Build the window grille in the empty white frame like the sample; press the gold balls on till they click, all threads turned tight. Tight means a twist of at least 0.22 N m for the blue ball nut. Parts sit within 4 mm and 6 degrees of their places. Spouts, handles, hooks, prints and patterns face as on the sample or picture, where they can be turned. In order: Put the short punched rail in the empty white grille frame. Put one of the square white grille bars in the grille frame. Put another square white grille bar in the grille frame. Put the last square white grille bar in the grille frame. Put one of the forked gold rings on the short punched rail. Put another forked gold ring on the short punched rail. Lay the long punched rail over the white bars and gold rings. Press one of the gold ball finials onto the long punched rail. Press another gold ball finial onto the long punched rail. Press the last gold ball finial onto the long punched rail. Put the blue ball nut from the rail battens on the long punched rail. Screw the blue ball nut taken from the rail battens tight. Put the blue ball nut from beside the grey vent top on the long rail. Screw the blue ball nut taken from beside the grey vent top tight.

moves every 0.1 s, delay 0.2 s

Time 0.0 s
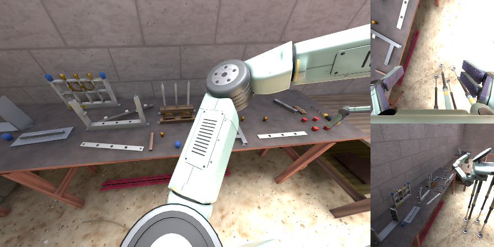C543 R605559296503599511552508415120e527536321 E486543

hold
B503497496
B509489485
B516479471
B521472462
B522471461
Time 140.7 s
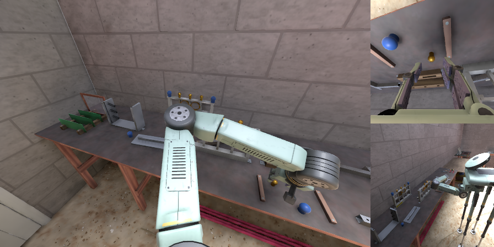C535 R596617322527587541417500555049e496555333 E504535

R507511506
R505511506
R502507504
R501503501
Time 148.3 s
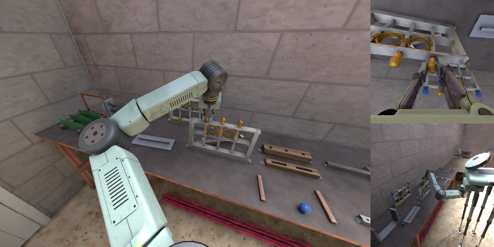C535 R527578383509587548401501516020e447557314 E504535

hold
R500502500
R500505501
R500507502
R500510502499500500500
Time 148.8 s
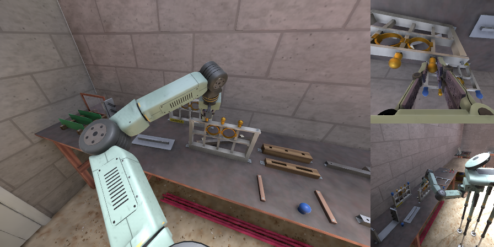C535 R527578383509587548401501516020e447557314 E504535

R500512502
R500514503
hold
hold
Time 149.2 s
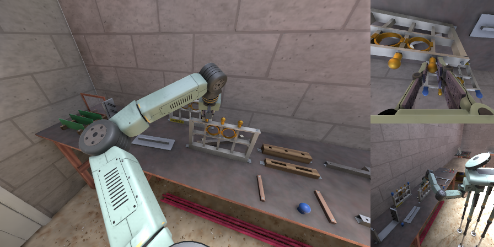C534 R527579383509587549401501516020e447558315 E504535

R500511502
R500507501
R500503500
R500500500
R500497500
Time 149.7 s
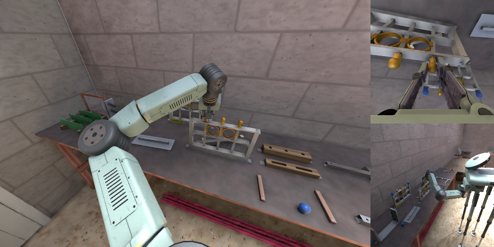C534 R527579383509587549401501516020e447558314 E504535

R500494499
R500494499
hold
hold
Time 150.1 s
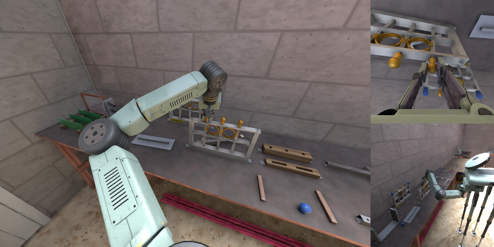C535 R527578382509588547401501516020e447557314 E504535

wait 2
R500501500
R500503500
R500504500500499499500
R500503499500499499517
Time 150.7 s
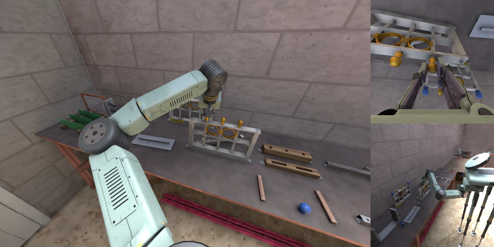C535 R527577383509588547401501516020e447557314 E504535

hold
R500501500500500500500
hold
hold
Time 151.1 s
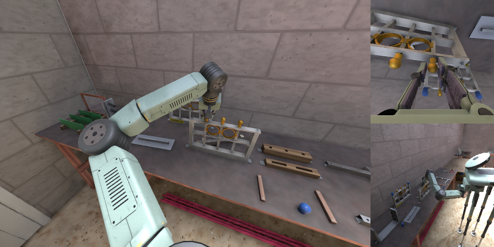C535 R527579382509587548401502515026e447557314 E504535

hold
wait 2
R499493496
R499485491500500500521
R502480482500501500500
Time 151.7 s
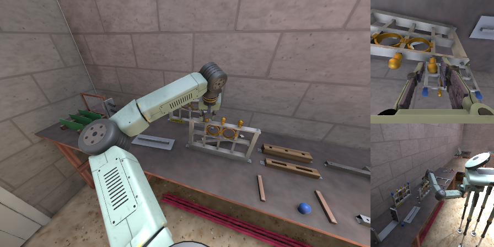C535 R527579382509588548401502515038e447557314 E504535

R506481474500503500500
R513488464500506500500
R520496458500509500500e499500499
R524501456500510500500
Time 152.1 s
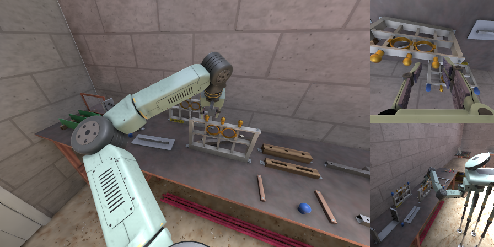C535 R529571373510587548402502518053e446553312 E504535

R527504455499510500500
R529508457499510501500
R531513460499511501500
R533517463499511500500
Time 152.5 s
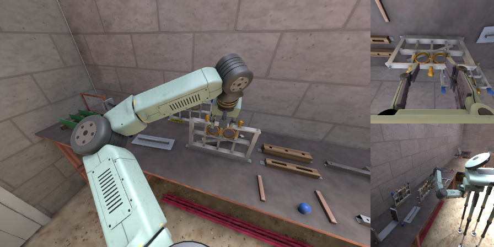C535 R540571354517587546405501532058e447553312 E504535

R535519465500511499500
R536522467500510500500
R536524469499510500500
R537525471499510500500
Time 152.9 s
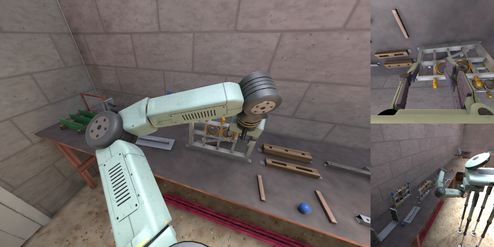C535 R554579338523587543412501547059e452552316 E504535

R536525473500510500500
R537526472500510500500e533503517
R536525472499510500500e534504516
R536525473500510500500e536504515
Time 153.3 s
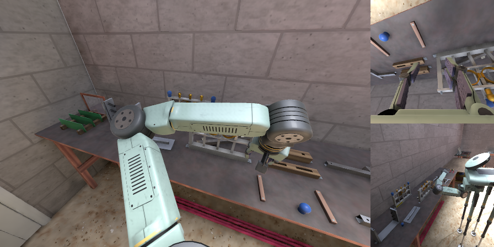C535 R568588327528587540418500558058e464551323 E504535

R536525473500510499500
R536525473500510499500
R536526472500510500500
R537525472500510500500
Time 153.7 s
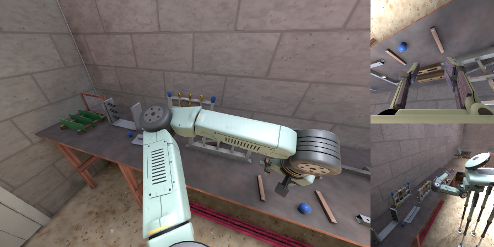C535 R584599316533587535428500569059e481553329 E504535

R536525474500510500500
R533527480499509500500
R529529486499506500500
R520524495500503499500
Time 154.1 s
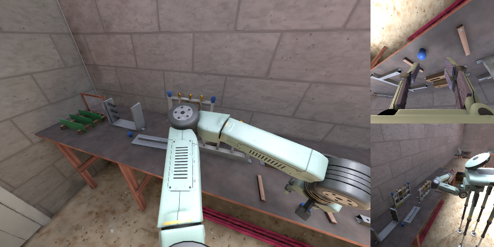C535 R602612302538588529440499580059e500554332 E504535

R511517501500502499500
R504508503
R501503502
hold
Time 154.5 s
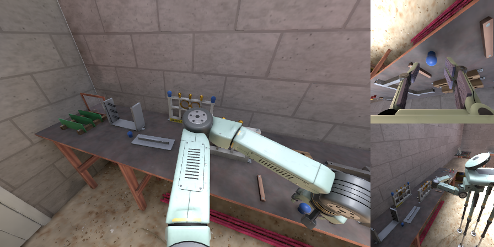C535 R610622300540588527444500583059e510559334 E504535

hold
R500500500
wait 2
R503506501500500500489
R507513502e507511502
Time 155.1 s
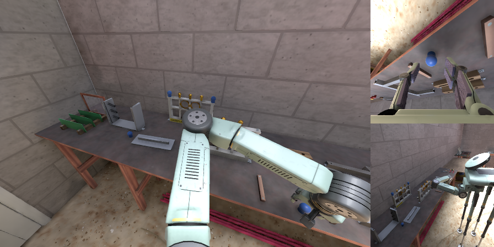C535 R610622301540588527444500583059e510560334 E504535

R509517504
R508517505500500500486
R507515504
R506512503
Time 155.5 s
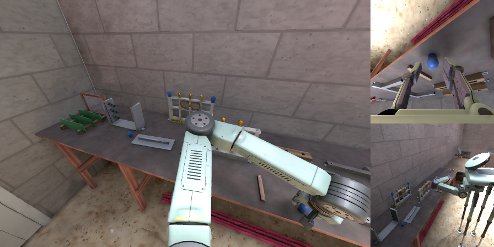C535 R612627302540588527444500583047e512563334 E504535

R503506502
hold
hold
R500500500500499500461
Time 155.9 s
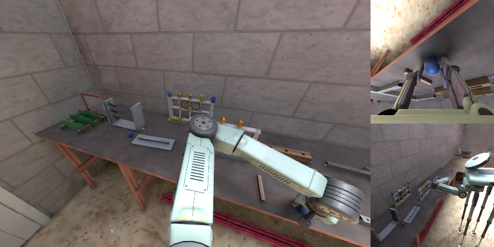C535 R614632303540588527444500583039e514566335 E504535

hold
hold
hold
hold
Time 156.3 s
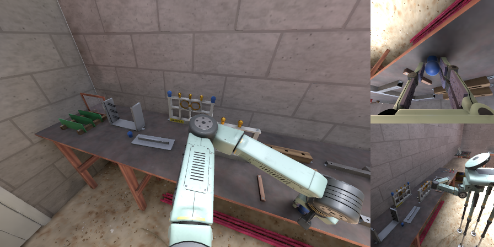C535 R614632303540588527444500583035e514566335 E504535

hold
hold
hold
R500492500
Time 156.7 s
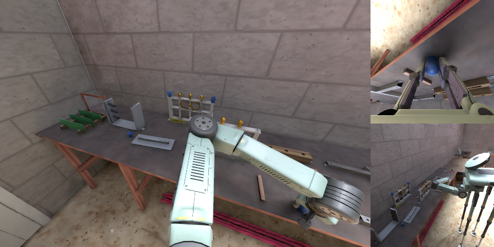C535 R614632303540588527443500582030e514566335 E504535

R500483500
R500472500
R500466500
R500470500
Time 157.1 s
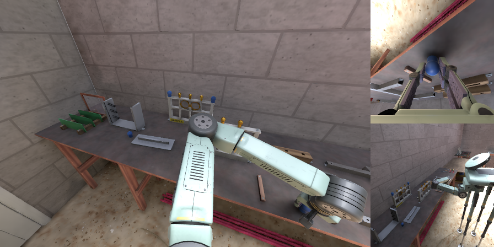C535 R614629303540588527443500582030e514564334 E504535

R501480500
R501490500
hold
hold
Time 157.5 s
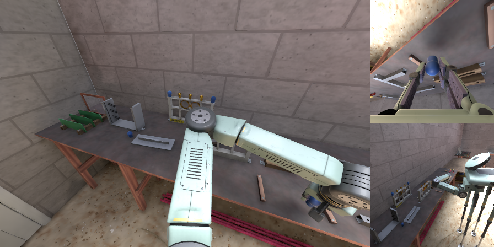C535 R614617303540588527444500583030e513558333 E504535

hold
R497495506
R493490514500498500500
R488483524500496500500
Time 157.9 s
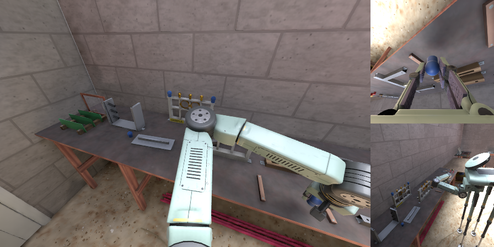C535 R614615303540588527444500583030e512557333 E504535

R484477531500494500500
R481472536500493500500e471494499
R481471538500493500500e472495498
R481471539500493500500e474494497
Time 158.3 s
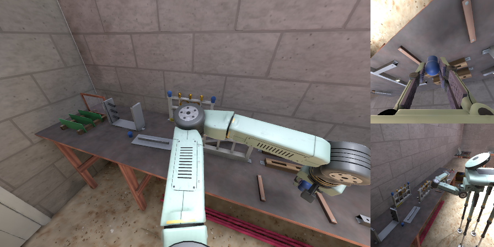C535 R610608312538588529439500579030e504555333 E504535

R480471540501493500500
R480471539501493500500
R480471539500493500500
R481471538500493500500
